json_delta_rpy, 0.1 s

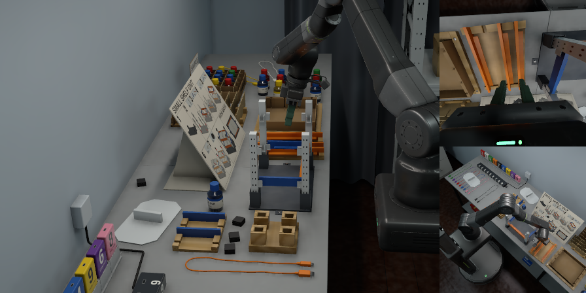R 427 -479 123, 21 2 -98, -5 100 1, 28. Base. Camera 283 1454 936, 17 -89 -42, -98 -17 -5

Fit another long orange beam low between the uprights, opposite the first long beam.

{"arm": {"position": {"x": -1.7, "y": -4.7, "z": -13.8}}}
